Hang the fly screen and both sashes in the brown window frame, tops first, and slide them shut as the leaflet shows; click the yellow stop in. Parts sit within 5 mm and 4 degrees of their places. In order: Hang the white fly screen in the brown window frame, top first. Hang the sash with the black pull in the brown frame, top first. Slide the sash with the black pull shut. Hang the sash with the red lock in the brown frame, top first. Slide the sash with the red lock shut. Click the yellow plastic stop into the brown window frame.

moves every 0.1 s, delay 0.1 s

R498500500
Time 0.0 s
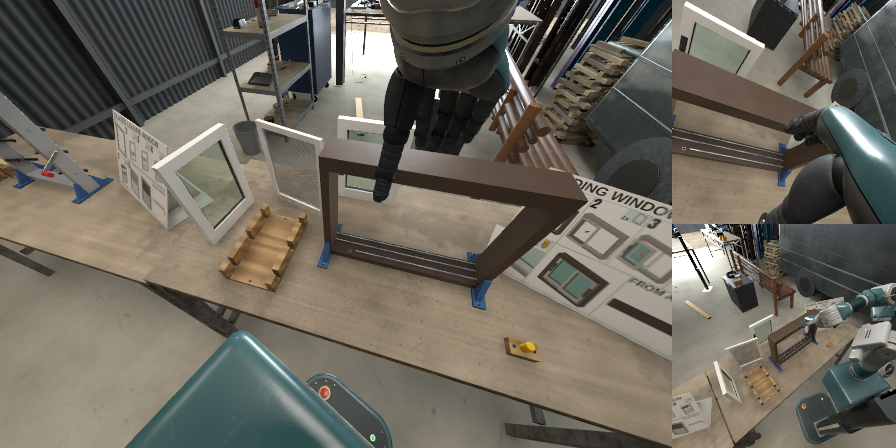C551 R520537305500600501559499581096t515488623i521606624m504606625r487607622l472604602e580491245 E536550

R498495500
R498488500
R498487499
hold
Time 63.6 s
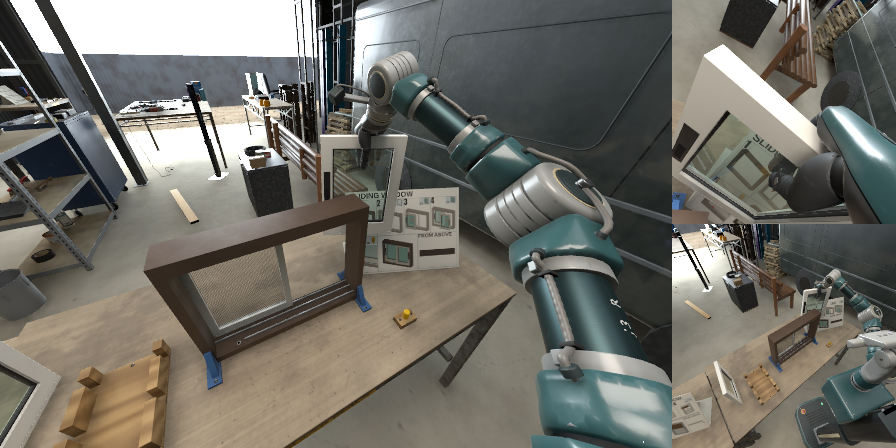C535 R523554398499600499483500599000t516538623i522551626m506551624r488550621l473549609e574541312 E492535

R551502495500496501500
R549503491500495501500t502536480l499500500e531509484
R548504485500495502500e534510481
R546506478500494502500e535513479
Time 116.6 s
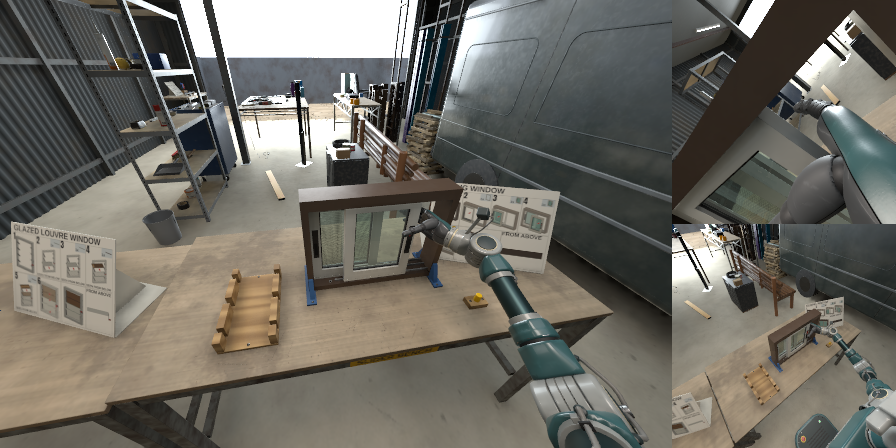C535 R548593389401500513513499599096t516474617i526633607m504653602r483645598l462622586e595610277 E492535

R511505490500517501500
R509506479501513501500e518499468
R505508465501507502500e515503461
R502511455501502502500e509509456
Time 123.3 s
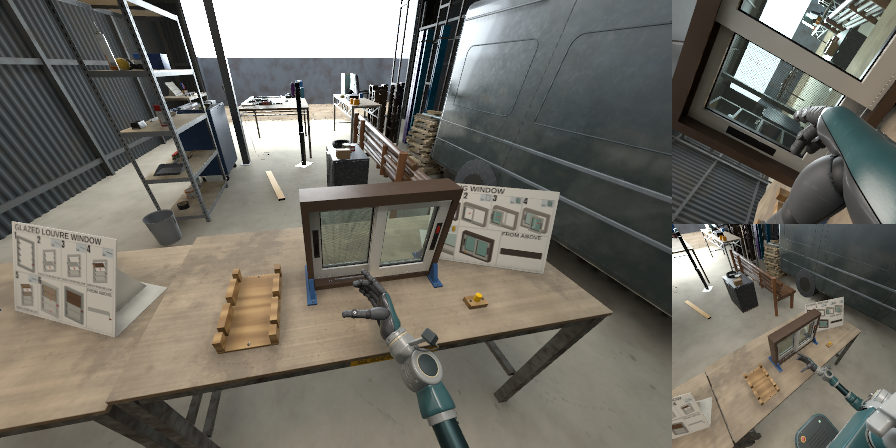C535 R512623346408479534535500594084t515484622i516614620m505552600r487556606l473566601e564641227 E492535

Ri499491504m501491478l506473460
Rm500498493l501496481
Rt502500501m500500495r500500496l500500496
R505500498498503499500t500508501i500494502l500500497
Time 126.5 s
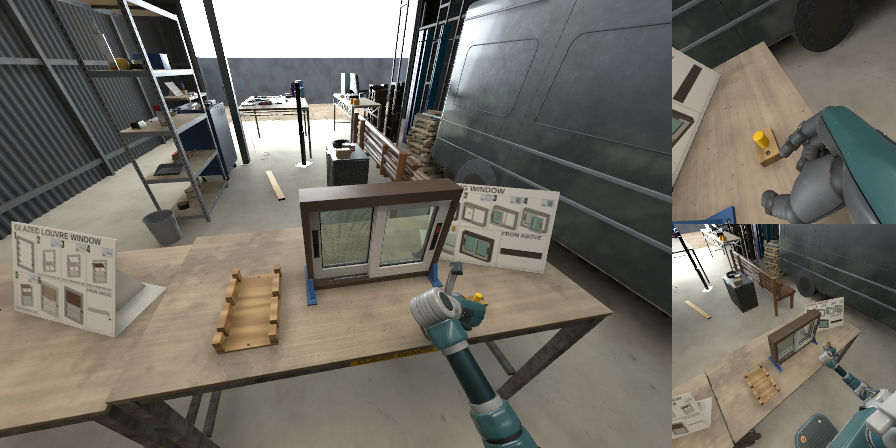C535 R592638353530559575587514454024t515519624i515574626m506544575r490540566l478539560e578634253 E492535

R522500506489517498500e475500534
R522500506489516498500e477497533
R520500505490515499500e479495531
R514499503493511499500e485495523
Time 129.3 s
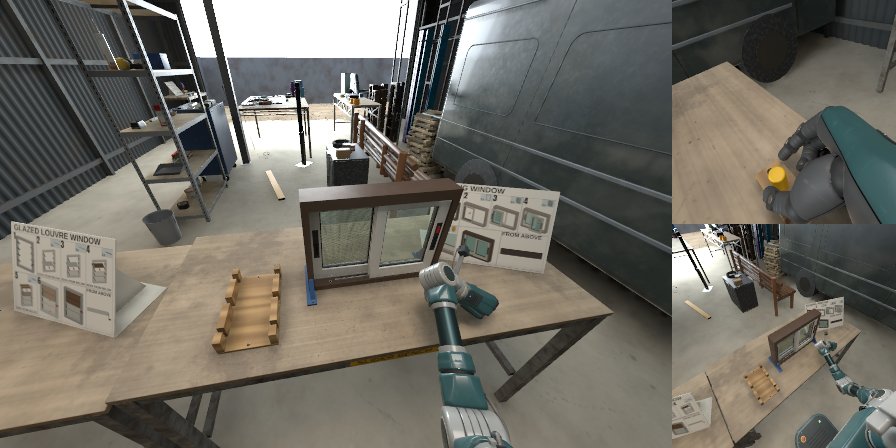C535 R613648361550571550570500429017t515524624i515569626m506544575r490540566l478539560e559633275 E492535

Rt500504500i500494500
Rt499500500i500494500
Ri500493500
Ri500493500
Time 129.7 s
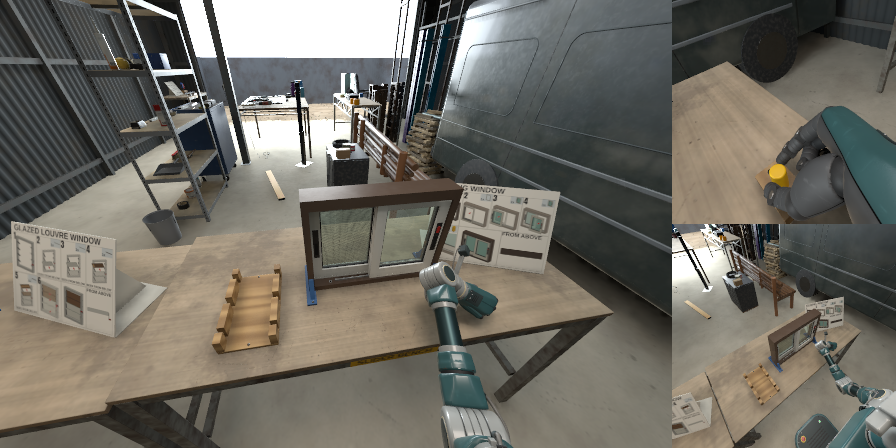C535 R613648361550571550570500429010t515527625i516562626m506544575r490540566l478539560e560633275 E492535

R499498499i501493500
R499495499i501493500
R499491499t501505499i501495498m500500499
R499488499t501513497i501490496m500500497r500500498l501500498
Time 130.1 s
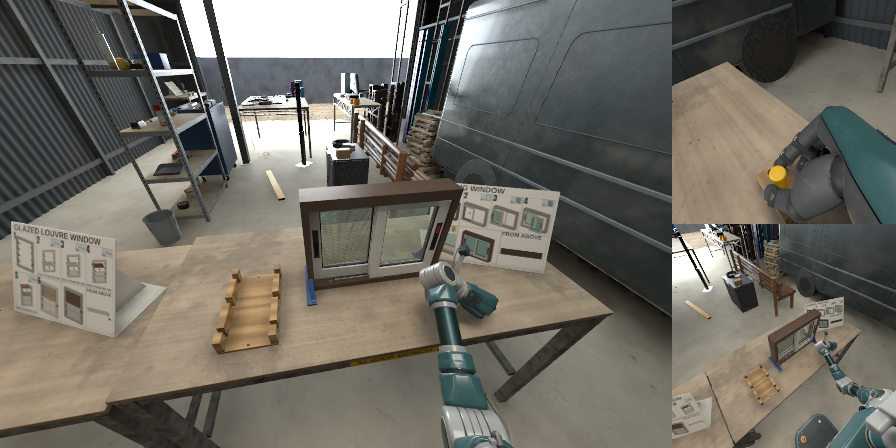C535 R613648361550571550570500429009t515525625i516556627m506544575r490540566l478539560e560633275 E492535

R499486499t502519495i502487494r500500497
R499484499t502520494m500500497l501500497
R500486499m500500497r500500497l501500497e497498504
R500491499t502517495i503486493m500500497r500500497
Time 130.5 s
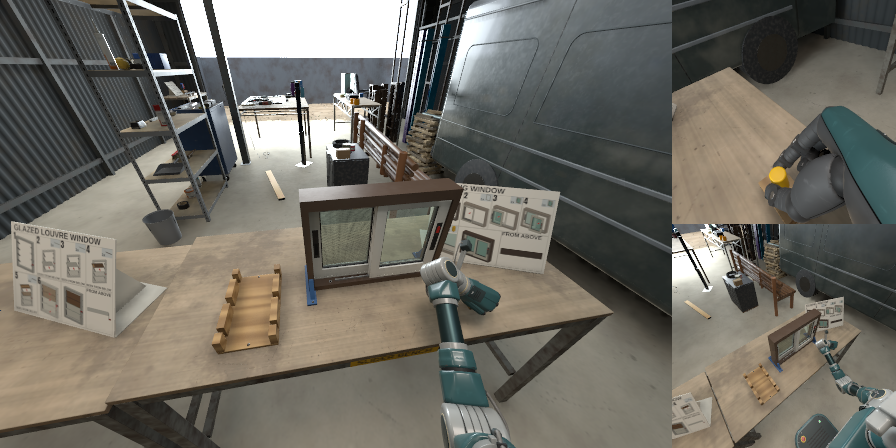C535 R613643361550571550570500429006t515528624i516554626m506544572r490540564l479539558e560632276 E492535

Rt502515496i503484493m500500497r500500497l501500497
Rt501509498i502489496m501500497r500500497
Rt501506499i501492497m501500497l500500498
R497499499501499500500t501507499m500500497r500501497l500501498
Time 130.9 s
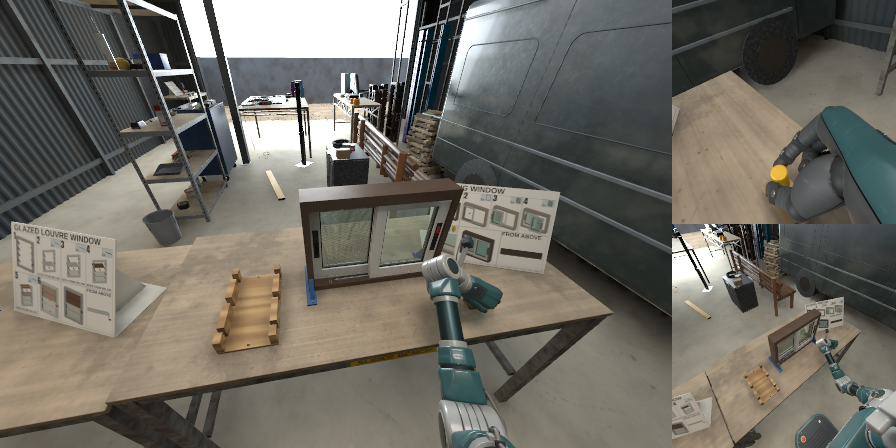C535 R613641361550571550570500429005t515529624i517555625m506544568r490540561l479539555e559632276 E492535

R485492498502494500500m500500497
R471485498503489500500t501509498i500493498
R456481498503484500500m500501498r499501499l500501499
R448483499503483499500
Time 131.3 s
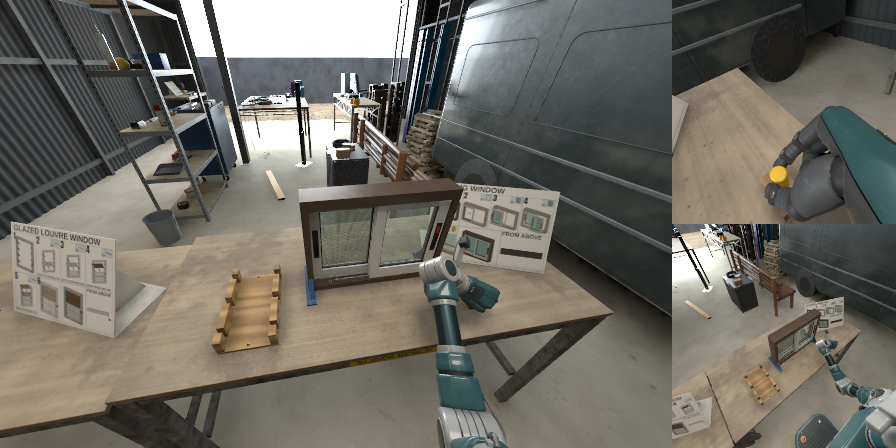C535 R605637361545569556577502436006t515528624i516555626m507544564r490541558l479540552e556635272 E492535

R444487500502482499500e489509484
R443490501502483499500t502510498i502490497r500501499l500501499e489508486
R443493501501484499500t501511497i502488495e488507488
R442495501501484499500t501509498i502490496r500501499e485506491
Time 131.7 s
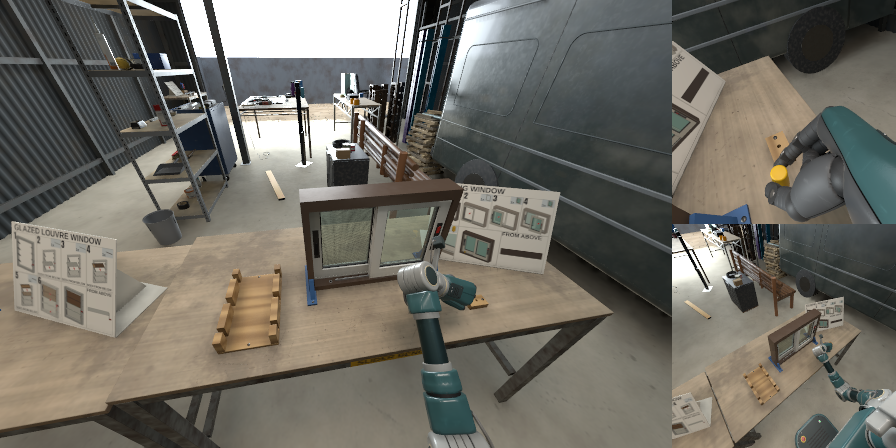C535 R586633361532567566589502454007t515528624i516555626m506545563r490541557l478541552e553638267 E492535

R442497501500485499500t500508498i501492497m500500499r500501499e486504492
R442499502500485499500t501508498i501493498
R443499502500485499500
R443501501499484499500m500500501
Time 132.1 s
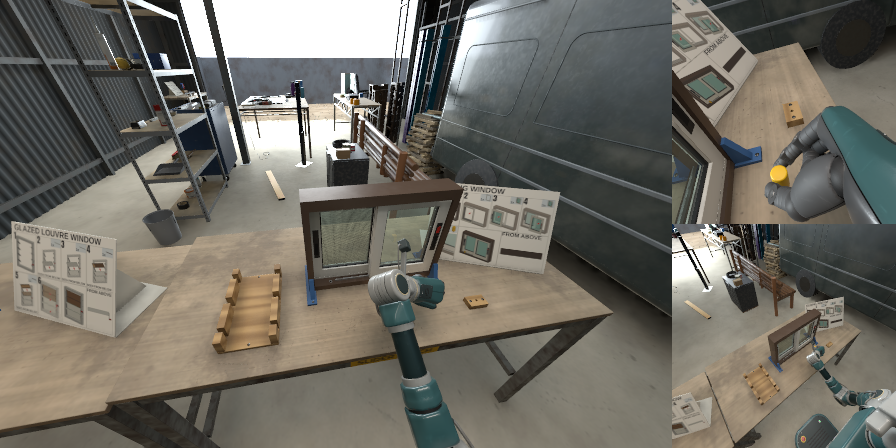C535 R562631362519567572596501474007t515528624i516555626m506545563r490542556l478542551e547640264 E492535

R443501501499484499500
R442502502499484499500e487501499
R442503502498484499500e487500501
R443504501498484500500e486499502
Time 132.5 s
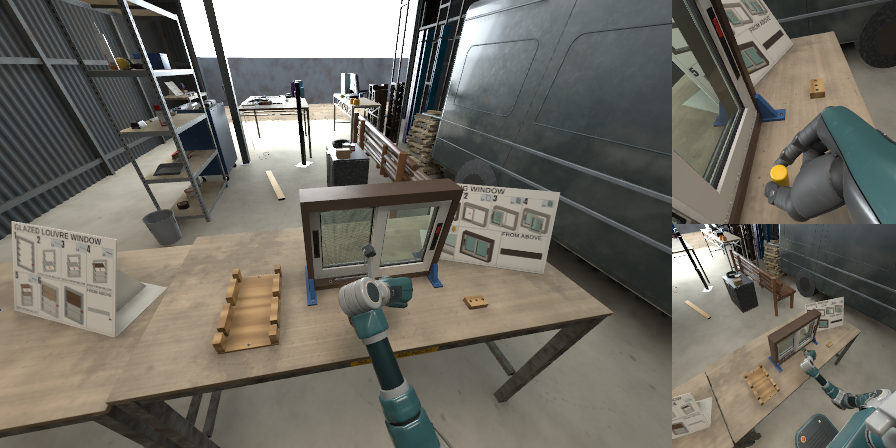C535 R539632363504568574600499495007t516528624i516555626m507545564r490543556l478542551e540641262 E492535

R443504501497484500500e485498502
R442503501497483499500t500507498e485498503
R444503502497483499500e492496509
R448505503497484500500e500495515
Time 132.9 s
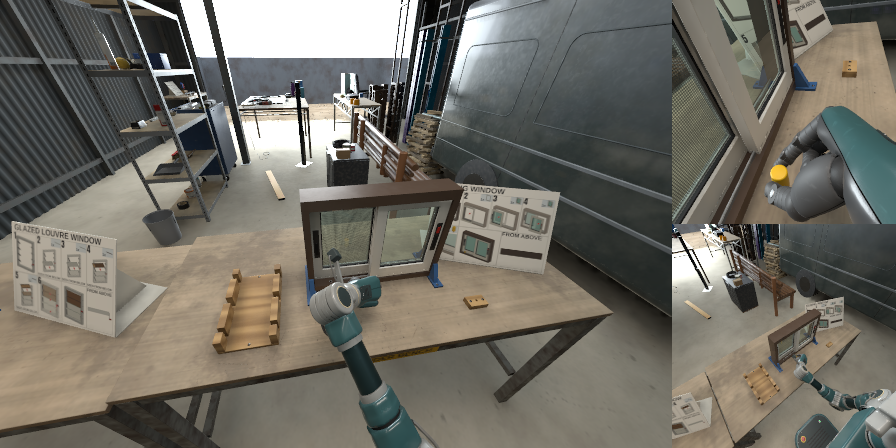C535 R513634364487571569598498520007t515528624i516555626m507545564r490543556l478542551e533640264 E492535

R463507511498489500500t501509498i502491496e501493518
R478508521499494500500t501511498i502490496
R489508528t501512497i502488495m500500499
R493508529t501514496i502487495
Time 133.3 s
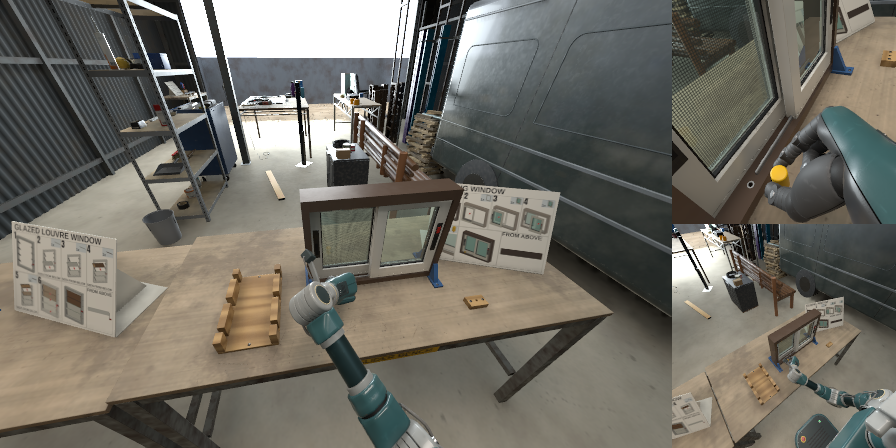C535 R500636369479573565595499533007t515528624i517555625m507545564r490543556l478542551e533638269 E492535

R497509523t501516495i502485494
R498508515t502517495i503484493
R499506506t501514496i502486494
Rt501508498i502491497
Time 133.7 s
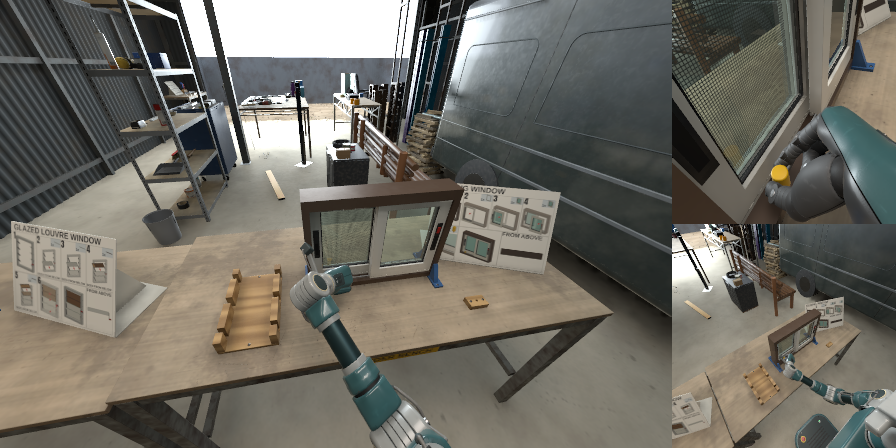C535 R498640378478573565594499533006t515529624i516555625m507545563r490543556l478542551e531635274 E492535

Rt501507499i501493498
hold
hold
R497501500500499500500t501508498m500500501
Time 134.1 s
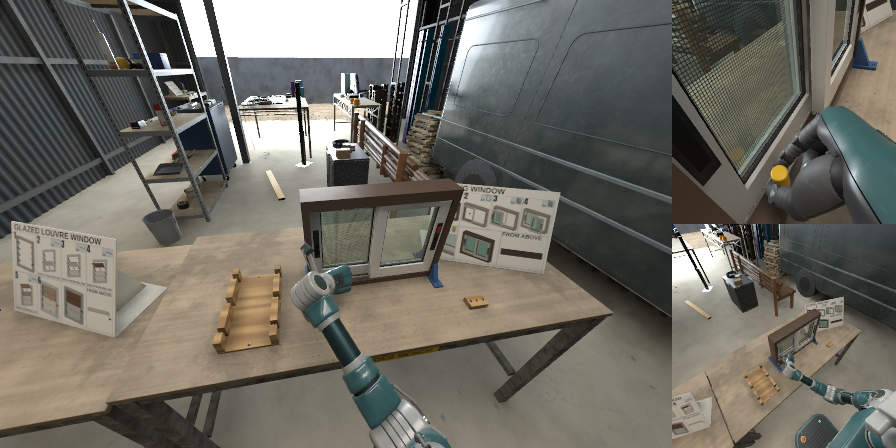C535 R498641379478573565594499533007t515528624i516555626m507545563r490543556l478542551e531635275 E492535

R496502500
R496503500
R498504500
R499506499
